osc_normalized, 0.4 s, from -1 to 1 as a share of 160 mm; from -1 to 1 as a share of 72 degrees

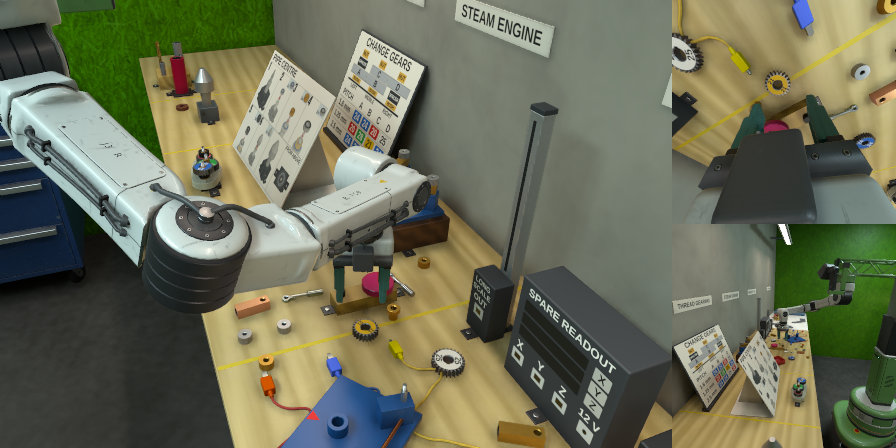R 764 -119 81, 0 0 -100, -93 36 1, 61. Base. Camera 477 -788 683, 29 79 -54, 94 -34 0

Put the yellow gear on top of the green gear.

[0.018, -0.069, -0.126, -0.001, -0.005, 0.015, -0.30, 0.000, 0.000, 0.000]
